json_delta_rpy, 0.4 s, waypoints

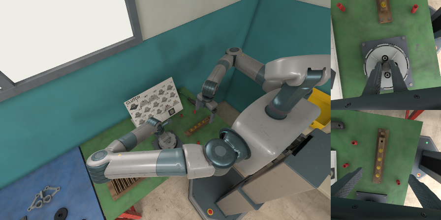R 375 -34 198, 0 0 -100, -100 1 0, 122. L 427 245 102, 0 -27 -96, -100 2 0, 21. Base. Camera -1 473 1065, 53 -30 -80, -57 -82 -8

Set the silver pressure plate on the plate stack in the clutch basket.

{"right": {"position": {"x": 0.2, "y": -0.1, "z": 0.2}, "rotation": {"roll": 0.1, "pitch": 0.0, "yaw": 0.0}}, "left": {"position": {"x": 0.4, "y": -0.1, "z": 0.0}, "grip": 0.27}, "base": {"forward": 0.1, "left": 0.0, "turn_left": 0.0}}
